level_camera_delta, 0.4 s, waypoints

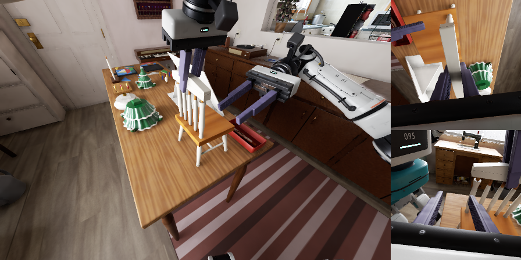R 95 196 290, -79 36 -49, -52 0 85, 60. L -22 157 367, -18 94 29, -85 0 -52, 21. Base. Head -8 42. Camera 442, 0 67 74, 100 0 0

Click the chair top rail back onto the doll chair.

L500510500500500500479 B500500500
